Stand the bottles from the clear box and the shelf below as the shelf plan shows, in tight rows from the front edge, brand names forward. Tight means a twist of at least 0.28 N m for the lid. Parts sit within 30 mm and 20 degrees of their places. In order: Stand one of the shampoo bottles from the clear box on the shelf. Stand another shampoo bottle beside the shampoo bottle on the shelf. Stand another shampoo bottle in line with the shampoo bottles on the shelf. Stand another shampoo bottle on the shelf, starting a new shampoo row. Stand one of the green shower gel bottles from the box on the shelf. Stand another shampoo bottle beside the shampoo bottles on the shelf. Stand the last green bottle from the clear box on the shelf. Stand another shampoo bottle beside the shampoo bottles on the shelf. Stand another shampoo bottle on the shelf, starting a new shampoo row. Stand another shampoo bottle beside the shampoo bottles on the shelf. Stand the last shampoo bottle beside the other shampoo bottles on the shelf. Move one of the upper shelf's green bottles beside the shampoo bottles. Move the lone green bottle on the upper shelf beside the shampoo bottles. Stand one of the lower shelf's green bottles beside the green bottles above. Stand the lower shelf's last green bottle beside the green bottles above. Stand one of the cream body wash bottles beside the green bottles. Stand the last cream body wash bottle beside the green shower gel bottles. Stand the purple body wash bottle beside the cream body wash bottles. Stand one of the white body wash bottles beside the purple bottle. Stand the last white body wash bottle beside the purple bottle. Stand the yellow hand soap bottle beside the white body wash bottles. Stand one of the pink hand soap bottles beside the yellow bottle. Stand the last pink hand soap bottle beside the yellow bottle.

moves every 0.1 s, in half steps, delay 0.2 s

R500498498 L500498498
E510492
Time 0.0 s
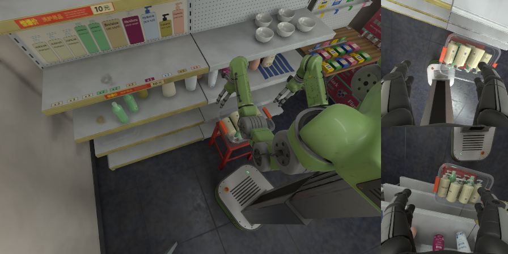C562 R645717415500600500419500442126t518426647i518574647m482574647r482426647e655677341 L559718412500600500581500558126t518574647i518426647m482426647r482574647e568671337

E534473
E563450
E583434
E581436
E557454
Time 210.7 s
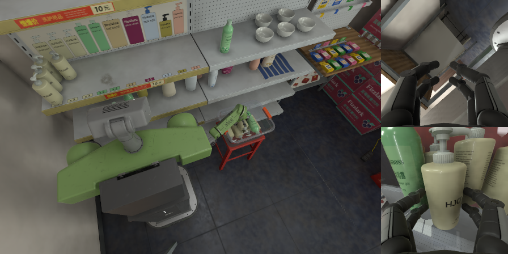C562 R602810429527593526411534469069t519458646i518543646m482542646r482458646e526764365 L404855267520519404565571527020t518518646i518482647m482482647r482518647e403773298

Rt500504500i500493500m500493500r500506500
Rt500515498i500479497m500479497r500520497
Rt500524495i500465492m500466492r500532492
Rt500526494i500462490m500463490r500536490
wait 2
R497486497
R495470494
R495444494
R495420494
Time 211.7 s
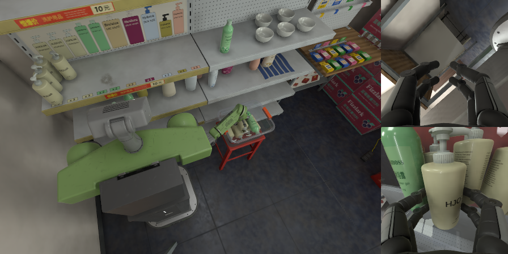C562 R601809429527593526411534469065t519460646i518541647m482540646r482461646e525764364 L404855267520519404565571527020t518518646i518482647m482482647r482518647e403773297

R495394494
R495382494
R499376496500502500500
R506378493501510498500
R522384484507526496500
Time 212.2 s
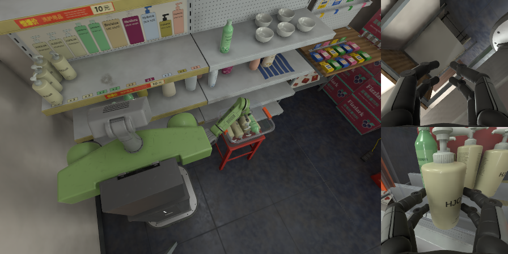C562 R600784428527593526411534470065t519460646i518541647m482540646r482461646e529758367 L404855267520519404565571527020t518518646i518482647m482482647r482518647e403773298

R537394475515544492500
R544402471517554491500
R542406473520558489500
R534408477522558488500
R527410481524558488500
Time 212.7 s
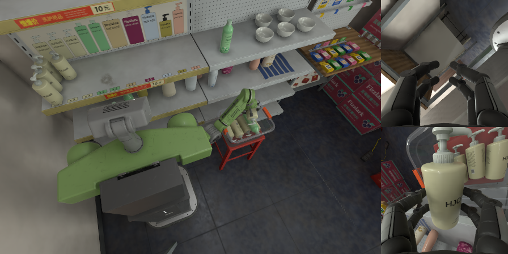C562 R609758422542588523409541509065t519460646i518541647m482540646r482461646e534749370 L404855267520519404565571527020t518518646i518482647m482482647r482518647e403773298

R517410486527558487500
R511410491529556488500
R503410497531554488500
R498410501533552487500
R488414507535552488500
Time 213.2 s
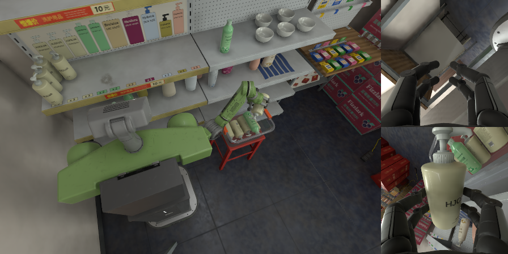C562 R615735419561577517433540562065t519460646i518541647m482540646r482461646e535742374 L404855267520519404565571527020t518518646i518482647m482482647r482518647e403773298

R480416513537550488500
R471416519541548489500
R466418523543546488500
R458418527545544488500
R449422531545542488500
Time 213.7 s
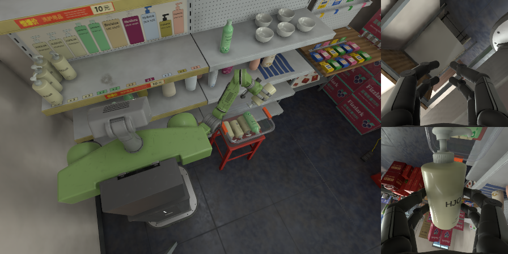C562 R610714423575565510472517594065t519460646i518541647m482540646r482461646e532734382 L404855267520519404565571527020t518518646i518482647m482482647r482518647e403773298

R442424535548540492500
R435426537550538492500
R428428539553534491500
R420434539553532491500
R413436541556530494500
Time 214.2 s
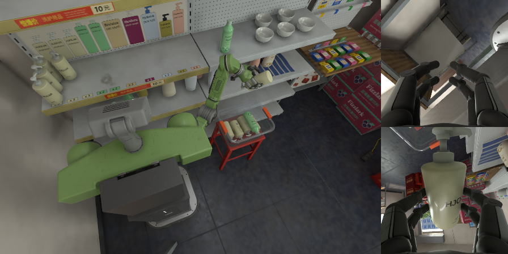C562 R595695433584554508507475596065t519460646i518541647m482540646r482461646e523726392 L404855267520519404565571527020t518518646i518482647m482482647r482518647e403773298

R406438541557528496500
R398440541557526496500
R399446537555524498500
R435466522536514498500
R475486507
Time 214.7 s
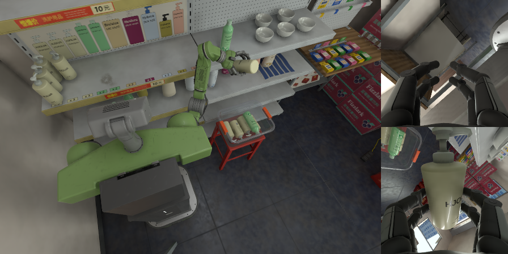C562 R571680444588546511527432568065t519460646i518541647m482540646r482461646e508719402 L404855267520519404565571527020t518518646i518482647m482482647r482518647e403773297

hold
hold
hold
hold
R495494494
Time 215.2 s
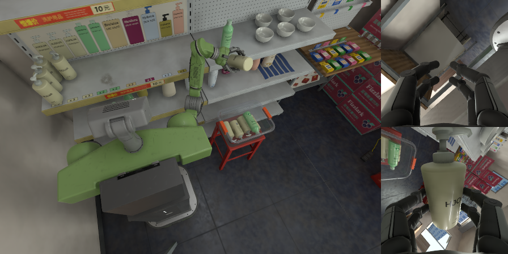C562 R568679446588545512528428563065t519460646i518541647m482540646r482461646e506718402 L404855267520519404565571527020t518518646i518482647m482482647r482518647e403773297

R496494493
hold
hold
R497494497502500499500
hold
R471486506515504500500
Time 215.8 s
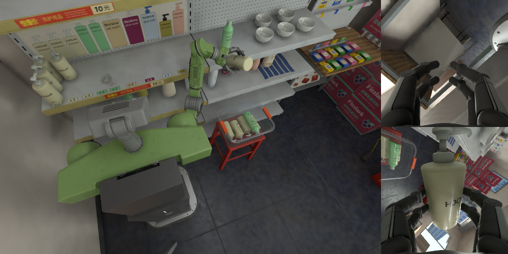C562 R568679445588545512528428563065t519460646i518541647m482540646r482461646e506718402 L404855267520519404565571527020t518518646i518482647m482482647r482518647e403773297

R425468519537512501500
R386454531554516501500
R369452534560514501500
R366458529561510504500
R369462526560508508500
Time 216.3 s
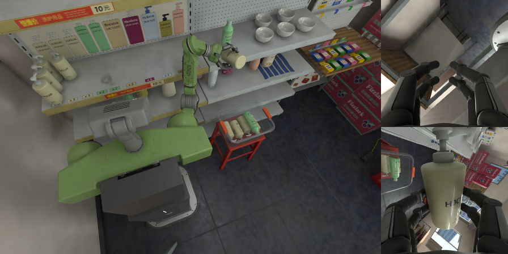C562 R552673451589542517533414538065t519460646i518541647m482540646r482461646e492715405 L404855267520519404565571527020t518518646i518482647m482482647r482518647e403773298

R369464519560506510500
R368468517558502509500
R364472514557500511500
R364474509554496514500
R363478505552494515500
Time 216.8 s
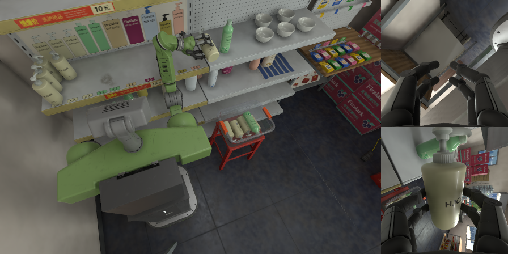C562 R517664458588534533540409487065t519460646i518541647m482540646r482461646e470711404 L404855267520519404565571527020t518518646i518482647m482482647r482518647e403773297

R362482501551492517500
R363488497549488519500
R364490493546486520500
R366494489544484521500
R365498483541480523500
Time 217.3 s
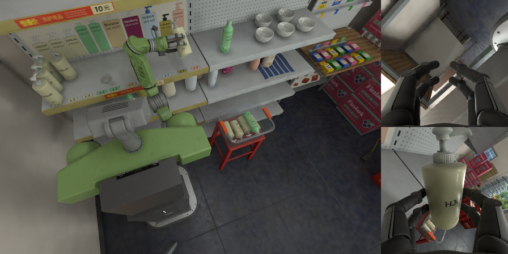C562 R480660460580528553555431453065t519460646i518541647m482540646r482461646e449710396 L404855267520519404565571527020t518518646i518482647m482482647r482518647e403773297

R367504477539478522500
R368508473535476523500
R370512467530474524500
R374516462526472524500
R375520456522470525500
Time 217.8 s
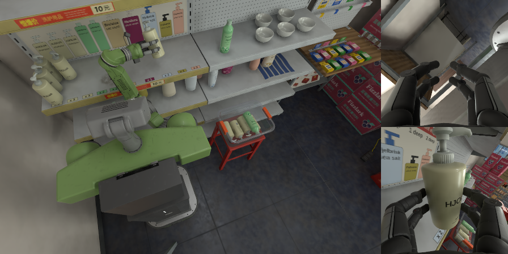C562 R444661455562520575576464447065t519460646i518541647m482540646r482461646e435715382 L404855267520519404565571527020t518518646i518482647m482482647r482518647e403773297

R379522449518468524500
R384528442516468522500
R390530434513468520500
R395534427507466517500
R401536418504466514500
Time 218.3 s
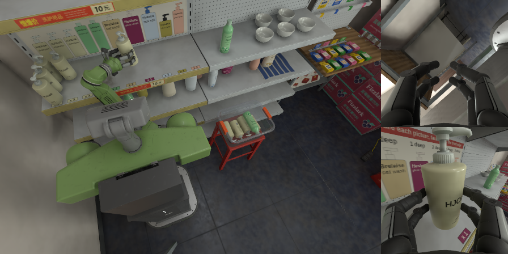C562 R411667443535516592594490466065t519460646i518541647m482540646r482461646e427722366 L404855267520519404565571527020t518518646i518482647m482482647r482518647e403773297

R412540409501466511500
R421540401500464508500
R435538403499466502500
R451532412498472499500
R473522438499482498500
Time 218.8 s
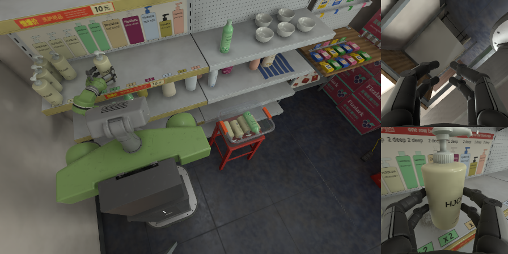C562 R385678420503516599600501497065t519460646i518541647m482540646r482461646e427732349 L404855267520519404565571527020t518518646i518482647m482482647r482518647e403773297

R490508472
hold
R506496502500500500500
hold
hold
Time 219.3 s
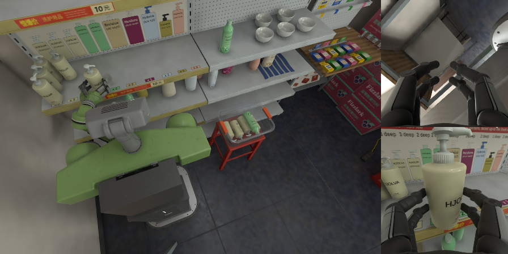C562 R379682410492517598600500508065t519460646i518541647m482540646r482461646e429734344 L404855267520519404565571527020t518518646i518482647m482482647r482518647e403773297

R499504510
R494512525
R491522537
R489526543
R490522541502500501500
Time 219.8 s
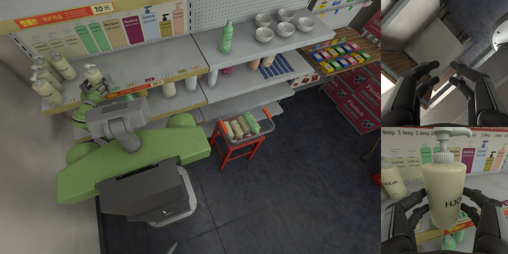C562 R378684414492517598600500508065t519460646i518541647m482540646r482461646e429735347 L404855267520519404565571527020t518518646i518482647m482482647r482518647e403773297

R492514533
R495508524
R497506518
R499506510
R501506502
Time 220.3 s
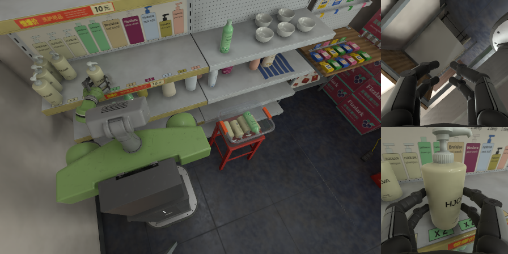C562 R375690423492516598600500508065t519460646i518541647m482540646r482461646e430737351 L404855267520519404565571527020t518518646i518482647m482482647r482518647e403773297

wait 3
R502498499
hold
R504498499
R508500500
hold
